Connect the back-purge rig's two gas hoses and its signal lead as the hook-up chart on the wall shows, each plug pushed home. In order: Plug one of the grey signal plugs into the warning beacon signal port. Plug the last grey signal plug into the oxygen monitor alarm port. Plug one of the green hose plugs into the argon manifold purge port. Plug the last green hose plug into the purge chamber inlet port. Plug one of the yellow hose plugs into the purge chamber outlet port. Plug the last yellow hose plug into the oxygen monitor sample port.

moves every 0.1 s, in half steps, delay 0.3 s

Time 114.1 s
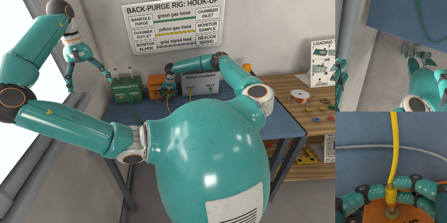C538 R479672506483597517402483496008t500486628i512509629m488512630e555596464 L418575397501600500595500531126t500575645i512426647m488426647e406550331

R501500530
R502500528
R502500521
hold
R501500509
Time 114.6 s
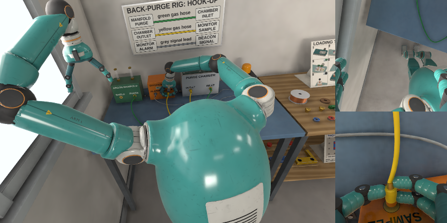C538 R479672510482597517402483496007t500486628i512509629m488512630e553599464 L418575396501600500595500531126t500575645i512426647m488426647e406550331

R501500502
R502502499
R501502494
hold
hold
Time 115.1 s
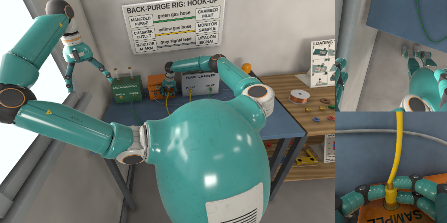C538 R479672511482597517402483496007t500486628i512509629m488512630e553598464 L418575397501600500595500531126t500575645i512426647m488426647e406550331

R501502497t500517489
Rt500512493i500492496m500490495
R502502499t500500499i500504500m500501499
R502500499t500491501i500513501m500509500
R501498494t500490501i500514501m500510500
R500492490t500490501i500513501m500510500
R502484484t500496501i500505501m500504501
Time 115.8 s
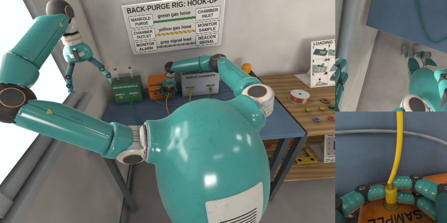C538 R479672511482597517402483496009t500486628i512510629m488513630e553598464 L418575397501600500595500531126t500575645i512426647m488426647e406550331

R503478479501500497500i500501500
R500474468499502488500t500501500e488466493
R497472456499504481500m500499500
R495466443500504478500
R498462433499504481500
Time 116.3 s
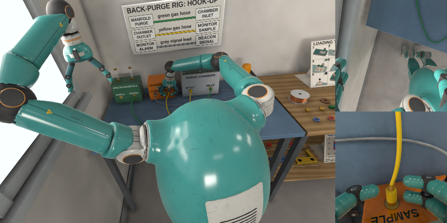C538 R480669507483597517401484496031t500476630i512523631m488523631e555595464 L418575397501600500595500531126t500575645i512426647m488426647e406550331

R500454425499502488500
R501448420e509446489
R503446418
R502450421
R503462440
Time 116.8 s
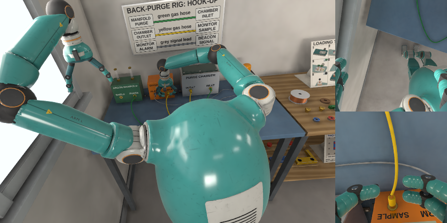C538 R480659491499598517400499499030t500476629i512523630m488523631e551584462 L418575397501600500595500531126t500575645i512426647m488426647e406550331

R500474461
R501488480
hold
hold
hold
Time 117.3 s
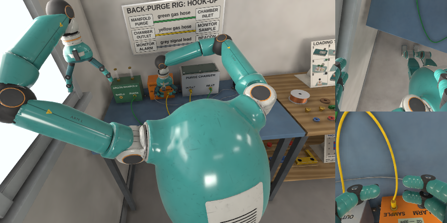C538 R481647473500598518400500499030t500476629i512523630m488523631e554573459 L418575397501600500595500531126t500575645i512426647m488426647e406550331

R500500500
hold
hold
hold
hold
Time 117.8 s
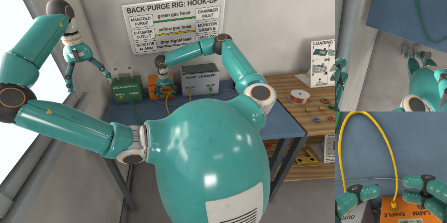C538 R481647473500599517400500499030t500476629i512523630m488523631e555573459 L418575397501600500595500531126t500575645i512426647m488426647e406550331

hold
hold
hold
hold
hold
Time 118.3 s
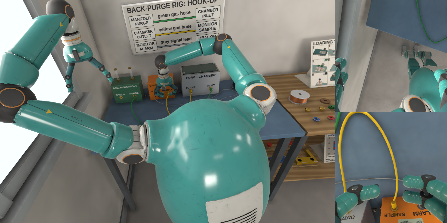C538 R481647473500599517400500499030t500476629i512523630m488523631e555573459 L418575397501600500595500531126t500575645i512426647m488426647e406550331

done
